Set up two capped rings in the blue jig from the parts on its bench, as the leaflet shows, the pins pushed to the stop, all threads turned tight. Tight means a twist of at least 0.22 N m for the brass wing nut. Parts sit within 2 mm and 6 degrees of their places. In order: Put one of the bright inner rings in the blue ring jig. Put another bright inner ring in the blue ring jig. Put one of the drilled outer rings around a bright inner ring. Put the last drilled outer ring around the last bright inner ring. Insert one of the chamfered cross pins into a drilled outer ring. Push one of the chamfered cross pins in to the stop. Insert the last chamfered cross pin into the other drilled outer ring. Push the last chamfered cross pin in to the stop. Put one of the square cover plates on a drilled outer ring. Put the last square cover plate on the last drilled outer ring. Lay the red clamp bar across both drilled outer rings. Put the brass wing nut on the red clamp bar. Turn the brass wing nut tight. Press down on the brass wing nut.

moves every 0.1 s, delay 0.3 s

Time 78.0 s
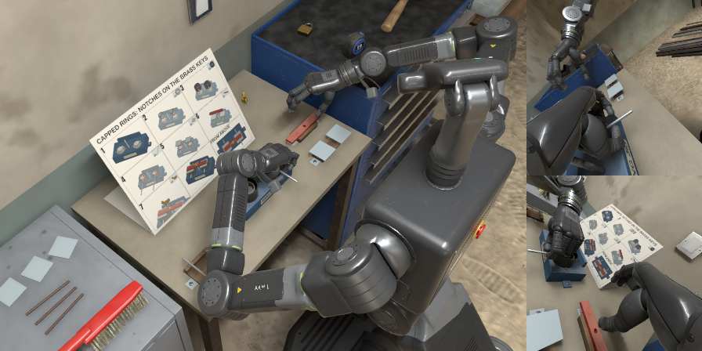C552 R534756512460591494410459486068t515505625i524588626m506589625r490540566l478539560e649701516 L520774468524596517434528430009t518471606i518436608m506457572r490459563l478461559e485755371

Lr500501501l501500501
hold
L501500498
L504499495
L509498491
L515498486m500500499
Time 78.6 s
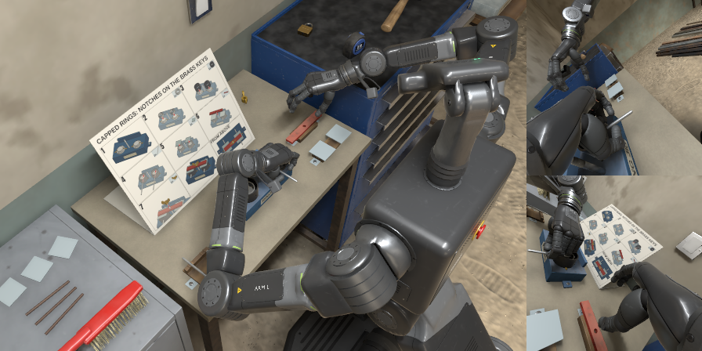C552 R534756512460591494410459486068t515505625i524588626m506589625r490540566l478539560e649701516 L520773468523596517434528430010t518471606i518436608m506456575r490460566l479461560e485755371

L519499483
L520500482
L517500487m500500499
L511500494499499501500
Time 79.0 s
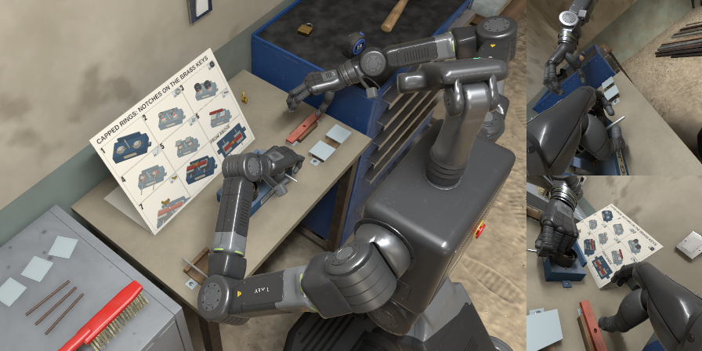C552 R534756512460591494410459486068t515505625i524588626m506589625r490540566l478539560e649701516 L525773463524596517434528430010t518471606i518436608m506456575r490460566l479461560e485756367

L507500499499498503500
L506500503499496505500
L507500504498496505500
L507501504498496505500
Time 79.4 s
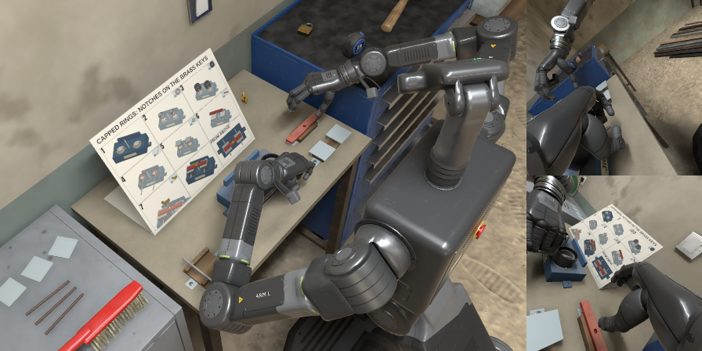C552 R534756512460591494410459486068t515505625i524588626m506589625r490540566l478539560e649701516 L530774460521596516435526429010t518471606i518436608m506456574r490460566l479461560e486758366

L505500505499497505500
L501500505500497503500
L496499505500498502500
L491499507
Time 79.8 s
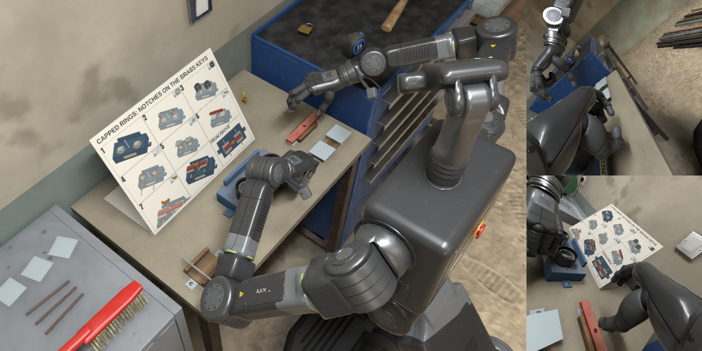C552 R534756512460591494410459486068t515505625i524588626m506589625r490540566l478539560e649701516 L532774462513598515437520425010t518471606i518436608m506456574r490460566l479461560e486757369

L488499508
L487499509
L488499508
L490499507
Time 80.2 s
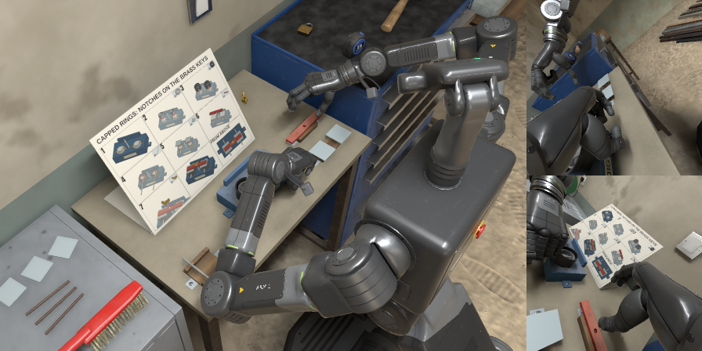C552 R534756512460591494410459486068t515505625i524588626m506589625r490540566l478539560e649701516 L530774465512598515438519424010t518471606i518436608m506456574r490460566l479461560e486756371

L492500505
L494499504
L495499503
hold
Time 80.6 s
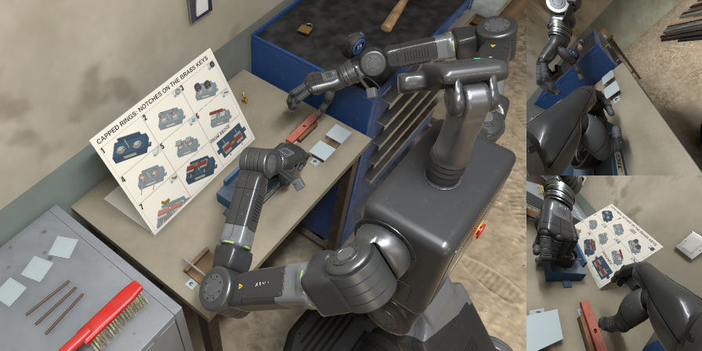C552 R534756512460591494410459486068t515505625i524588626m506589625r490540566l478539560e649701516 L525774469512598515438519424010t518471606i518436608m506456574r490460566l479461560e485755373

L498499500500500500500t498499500
hold
Lt497499500
L499499499t498498500i500502500
L503497494t498497499i500503499m500500499l500500499
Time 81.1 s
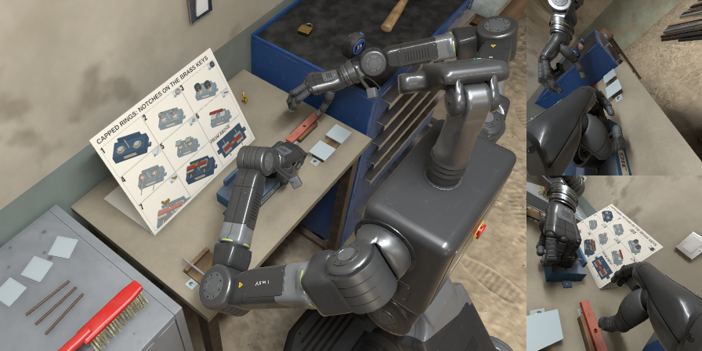C552 R534756512460591494410459486068t515505625i524588626m506589625r490540566l478539560e649701516 L525774470512598515438519424010t519470607i518436608m506456574r490460566l479461560e485755374

L505496487t499492497i501508497m500500497r500500497l500500497
L498497478500500502500t501488494i502511494m500500497
L485498470500500504500t501491496i502509496m500500497r500500497l501500497
L474498463500500505500t500505503i499495503m500500502r500500502l500500502
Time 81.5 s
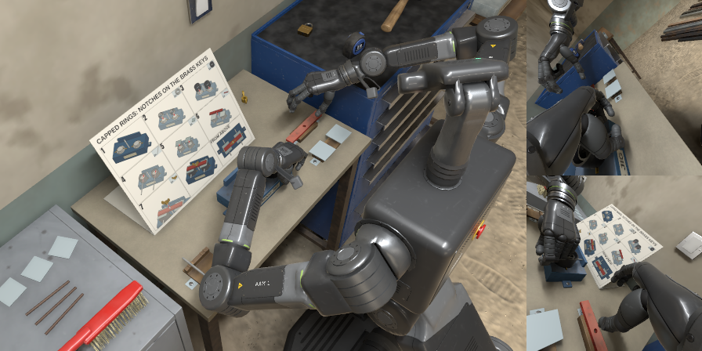C552 R534756512460591494410459486068t515505625i524588626m506589625r490540566l478539560e649701516 L526774468512598515438519424004t518467606i518439607m506456573r490460565l479461559e485755372

L469497458499500505500t499509504m500500502r500500502l500500502
L467498455499500506500
L467498455499500506500m500500502r500500502l500500501
L467498455499500506500
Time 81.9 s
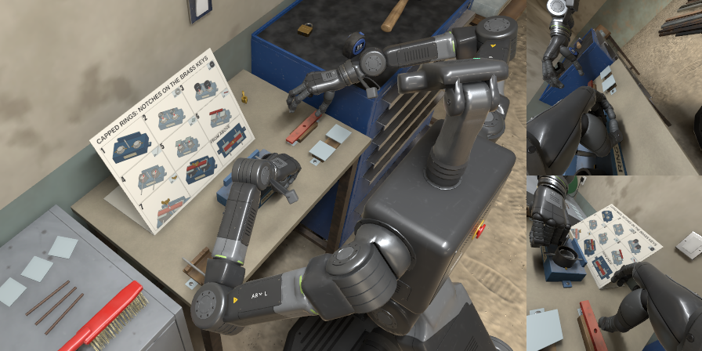C552 R534756512460591494410459486068t515505625i524588626m506589625r490540566l478539560e649701516 L518773456506599515437516424000t518463604i519443606m506456572r490460564l479461558e482754363

R500499499 L467497456499500506500m500500501
L466498455499500506500
L466498455499500506500
L466498456499500506500
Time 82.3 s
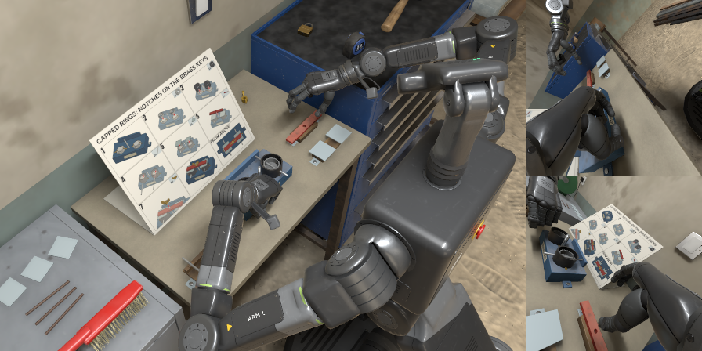C552 R534756512460591494410459486068t515505625i524588626m506589625r490540566l478539560e649701516 L503772436497599514436509423006t518468606i518438608m506456574r490460566l479461559e478746339

L466498456499500506500
L466498456499500506500
L467498456499499506500
L469498459499499506500
